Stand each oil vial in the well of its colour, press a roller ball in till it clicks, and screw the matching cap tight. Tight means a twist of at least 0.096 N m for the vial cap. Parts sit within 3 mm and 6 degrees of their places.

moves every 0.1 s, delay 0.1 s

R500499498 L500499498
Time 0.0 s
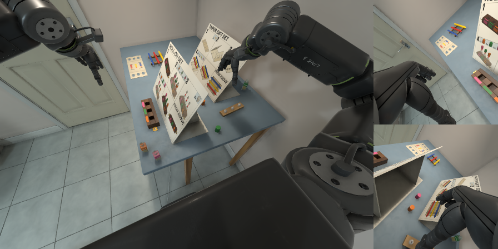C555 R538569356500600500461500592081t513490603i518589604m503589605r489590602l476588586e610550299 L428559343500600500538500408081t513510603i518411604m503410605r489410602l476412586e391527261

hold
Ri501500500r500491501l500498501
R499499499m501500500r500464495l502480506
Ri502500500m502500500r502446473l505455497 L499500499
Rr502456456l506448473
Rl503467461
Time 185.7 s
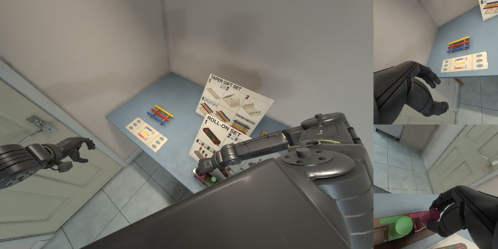C555 R522666291501600499400501495015t511526604i521555605m506554604r492534548l482534543e604578299 L409609294500600500505500400036t513485604i520437605m506437605r492466555l482468550e373546207

R501500501502569501500
R501500501502572501500
R501500501502574500500e489547442
R501500500502574500500m499490496r499501499
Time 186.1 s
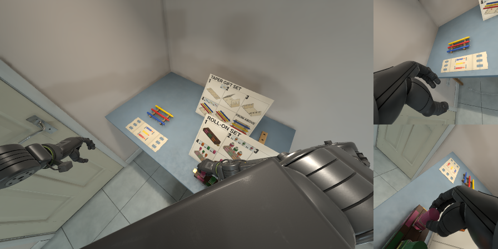C555 R522666292500600498424501565016t513526604i521555605m506553604r492535547l482535542e608588281 L409609294500600500505500400036t513485604i520437605m506437605r492466555l482468550e373546207

R500500500502574500500e464558424
R499499499502572500500e445560397
R500499499501569499500e420552370
R502500499500565498500e395536363
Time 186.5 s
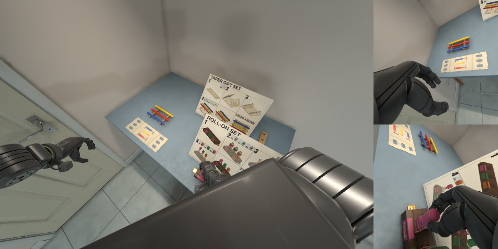C555 R521665292498600500494500600014t508526604i521554605m505553604r491536547l482535542e599605258 L408609294500600500505500400036t513485604i520437605m506437605r492466555l482468550e373546207

R505501498500551498500t513524490e401517393
R505501497500532497500e432505437
Rt516523490e467500473
R502500500500505499500t515521491i497486494m500493497
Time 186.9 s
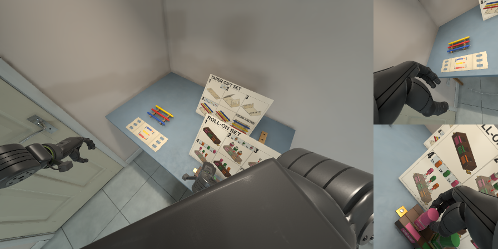C555 R523666293499600500544500590011t507529603i521554605m505551604r491536547l482535542e572614223 L409609294500600500505500400036t513485604i520437605m506437605r492466555l482468550e374546208

hold
hold
Rt511515495i497489497m500497499e494500496
Rt502504499i499496499m500502501
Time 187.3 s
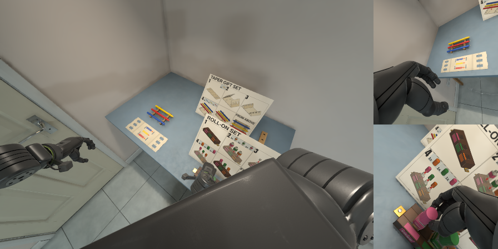C555 R522666292500600500546500589008t509529603i521555605m505546602r491536547l482535542e568614221 L408609294500600500505500400036t513485604i520437605m506437605r492466555l482468550e373546208

Rt498499500i501500500m500505502e489498491
R499500501500498500500t498498500i501501500m500505501
R500500501500484500500t500498500i500501500m500505501
R500500500500468500500t501498500i500502500m500504501
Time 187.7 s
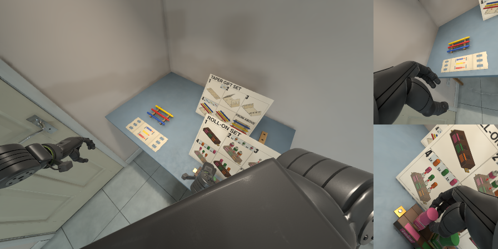C555 R522666292500600500546500589014t506527603i522556605m505550603r491536547l482535542e567614219 L409609294500600500505500400036t513485604i520437605m506437605r492466555l482468550e373546208

R501500500500456500500t502492500i500506500m500508501r500500501l500500501
R502500500500450500500t505490501i499505500m500510501r500499503l500499503
R502500500500449501500t505492501i499503500m500510501r500498506l501498505
R501500499500451501500t504496501m500504501l500499503
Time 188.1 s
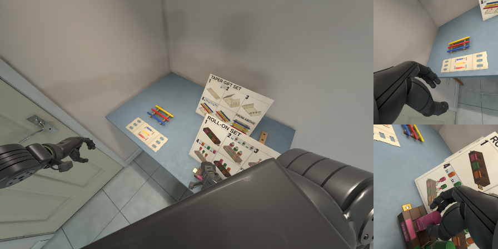C555 R522666293501600500500500600029t510519604i521562605m505560604r491535549l481535544e582610225 L409609294500600500505500400036t513485604i520437605m506437605r492466555l482468550e373546208

R501499499500465501500t502499501r500500503l501498503
R501499499500480500500r500501503l501499503
Rr500500502
hold
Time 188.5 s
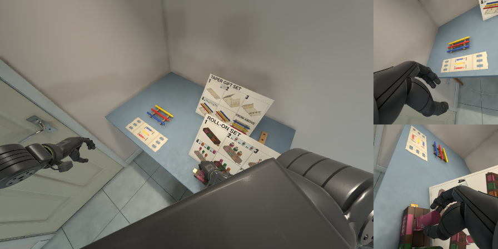C555 R522666292500600500463500593033t512516605i520562605m505562605r491534554l482533549e597605238 L408609294500600500505500400036t513485604i520437605m506437605r492466555l482468550e373546207

Rr500500501l500500501
hold
R501500500t500507500i499495500m500495500
R502500500500501501500t500512500i499489500m500489500
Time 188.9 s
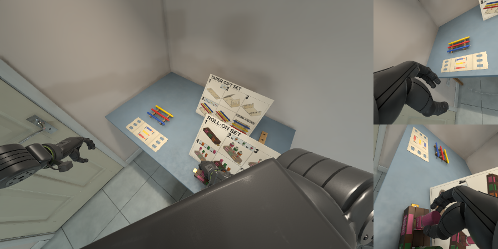C555 R522666292501600500462500593032t512517605i520562605m505562605r491534555l482533550e598604239 L409609294500600500505500400036t513485604i520437605m506437605r492466555l482468550e373546208

Rt500512500i500488500m500488500
R501500500t500504499i500498500m500498500
R501500500500500500500t501512496i499498499m500497498r500500498l500501499
Rt502521492i498495497m500494496l501500498
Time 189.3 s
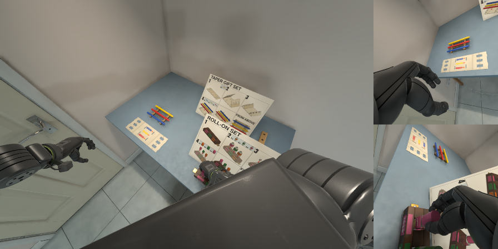C555 R522666292500600500463500593019t512523605i520554606m505555606r491534555l482533550e598604238 L409609294500600500505500400036t513485604i520437605m506437605r492466555l482468550e373546208

Rt503522491i498491496m500490495r500500498
Rt502522492i499488496m500487495r500500498l501500498
R500500499500508500500i499487496r500500498l500500498e492504492
R500500499500524500500m499487495r500500498
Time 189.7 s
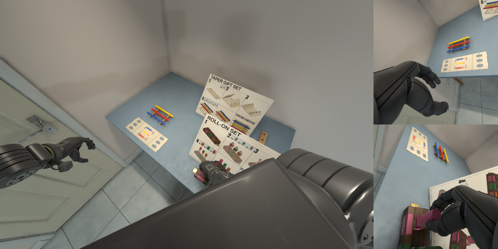C555 R522666292500600500463500593016t513526604i520554605m505556605r491534553l483533547e598604239 L409609294500600500505500400036t513485604i520437605m506437605r492466555l482468550e373546208

R500500499500538500500t502522491r500500498l500500498
R501499499500548500500t503524490r500500498e439521449
R501499499500551500500t506524490m500487494r500500498l500501498
R501499499500552500500t509524491i497491497m500485494r500501498
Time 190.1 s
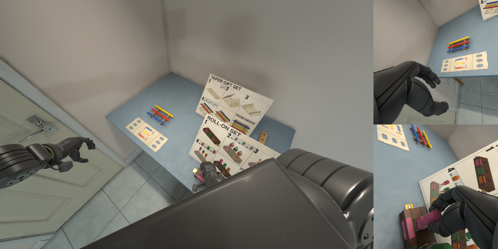C555 R522666293499600500502500600015t508526604i521551604m505556606r492534550l482533545e587609228 L409609294500600500505500400036t513485604i520437605m506437605r492466555l482468550e373546208

R501500499500544499500t510524491i498493498m499484493r500501498l500501498e431509467
R502500499500528499500
Rt513524490i499495498m498483492r500501498l500501499
Rt508523490m499480491
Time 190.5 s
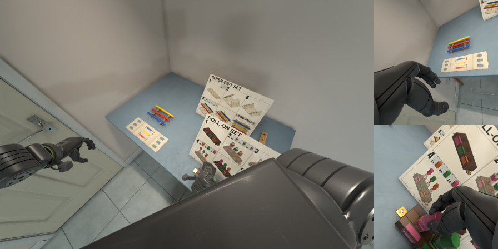C555 R523666292500600500544500590011t512528604i519547603m505558606r492535548l482534543e566613216 L409609294500600500505500400036t513485604i520437605m506437605r492466555l482468550e374546208

R503500499500502500500t502518492i499497499m500480491r500501499
R503500497t497512495i499494498m500486495
hold
hold
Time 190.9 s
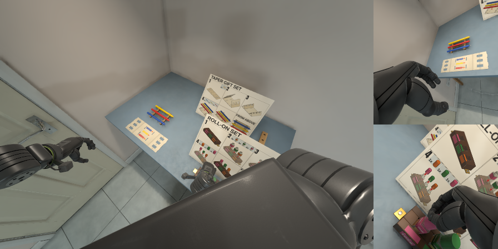C555 R522666292500600500547500588000t519540600i519548604m506552604r492536547l482535543e564613215 L409609294500600500505500400036t513485604i520437605m506437605r492466555l482468550e373546207

Rt495502499i500498499m499494497r500500501l500500501
Rt494486503i500508501m500503499r500499503l500499503
Rt493476504i501514501m500510500r500498507l501498505
Rt493473504i501513501m500511500l501498505
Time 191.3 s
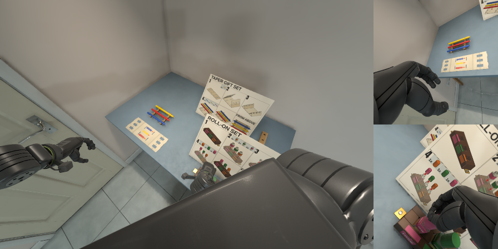C555 R523666292500600500547500588002t519538600i519552604m506554604r492535549l481534545e564613215 L409609294500600500505500400036t513485604i520437605m506437605r492466555l482468550e374546207

Rt491473503i500509501m500509501
R501498499t495486500m500503500r500500502
R500489501t499498500r500500502l500500501e493498493
R500478501t501504500l500500501e491496490
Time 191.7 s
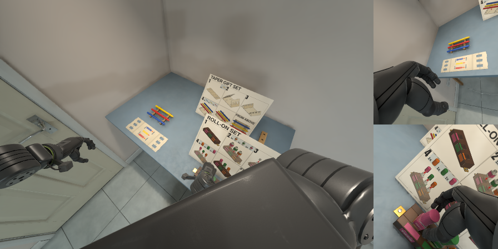C555 R522665292500600500547500588041t511510604i520564606m506564605r492534554l482533549e563613216 L409609294500600500505500400036t513485604i520437605m506437605r492466555l482468550e373546208

R501471500
R501471499
R501480499
hold
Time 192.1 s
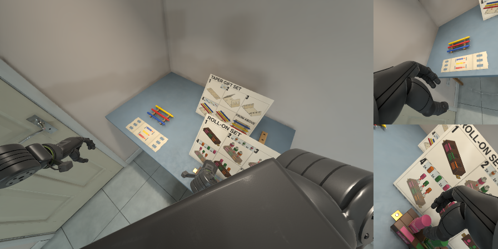C555 R523657292500600500547500588036t512515604i520564606m506564605r492534556l482533550e561611213 L409609294500600500505500400036t513485604i520437605m506437605r492466555l482468550e374546208

hold
R502499500
hold
hold
R501502500500495500500i500499499e503498498
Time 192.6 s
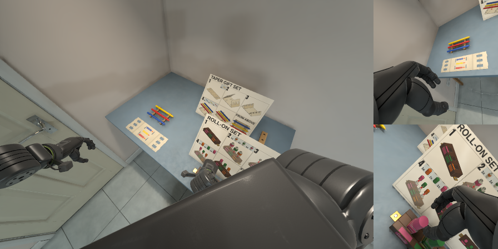C555 R523655292500600500547500588036t512515604i520564606m506564605r492534556l482533550e561611212 L409609294500600500505500400036t513485604i520437605m506437605r492466555l482468550e373546208

R501504500500490500500e509498499
R502507500500484500500i500499500
R502508500500480500500
R502509500500478500500
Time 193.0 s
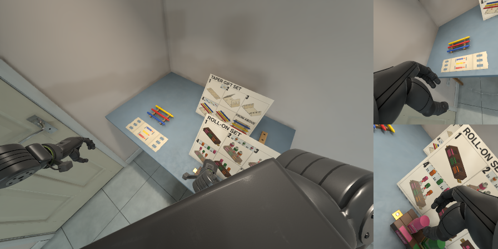C555 R523656292500600500536500593036t512515604i520563605m506564605r492534556l482533550e563611212 L409609294500600500505500400036t513485604i520437605m506437605r492466555l482468550e374546208

R502510499500477501500
R502510499500476501500
R502510499500476501500
R502510500500476500500
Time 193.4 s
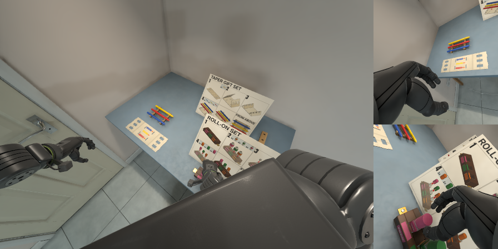C555 R523660292500600500511500599036t512515604i520563605m506564605r492534556l482533550e574609216 L409609294500600500505500400036t513485604i520437605m506437605r492466555l482468550e373546208

R502510500500476500500
R502511500500477500500
R501510500500478501500e532493529
R501509500500481501500
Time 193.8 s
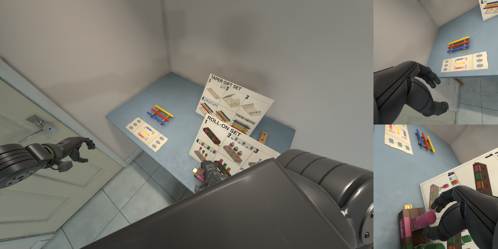C555 R523663292500600500484500599036t512515604i520563605m506564605r492534556l482533550e585607223 L409609294500600500505500400036t513485604i520437605m506437605r492466555l482468550e373546208

R501507500500485501500
R501505500500491500500
R501502500
hold
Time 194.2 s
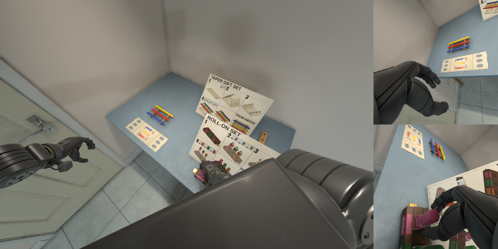C555 R523666292500600500468500595036t512515604i520563605m506564605r492534556l482533550e593605230 L408609294500600500505500400036t513485604i520437605m506437605r492466555l482468550e373546207

hold
Rt500502500i500497500m500498500
Rt500508500i500492500m500492500
Rt500512500i500488500m500489500
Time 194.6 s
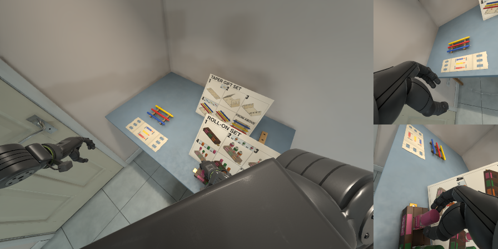C555 R523666292500600500468500595034t512516604i520561605m506563605r492534556l482533550e593605231 L409609294500600500505500400036t513485604i520437605m506437605r492466555l482468550e373546208

Rt500511500i500489500m500489500
Rt500509500i500494500m500496500
Rt501498500i500500499m500495500
Rt501509497i499492497m500497498r500500499
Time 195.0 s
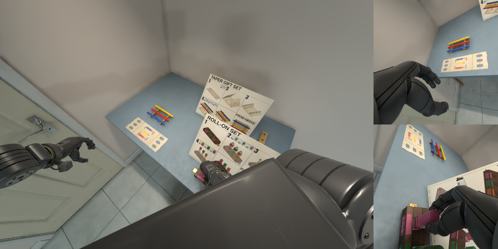C555 R523665293500600500468500595018t512523605i520554607m506553605r492534556l482533550e593605231 L409609294500600500505500400036t513485604i520437605m506437605r492466555l482468550e373546208

R500500499499502501500t502519494i498487496m499492497r500500497l500500498
R500500499499514501500t503524491i498486496m499492496l501500498
R501500499500529500500t502519494i498489497m499494497
R501500498500540500500r500500498l501501498e443513456
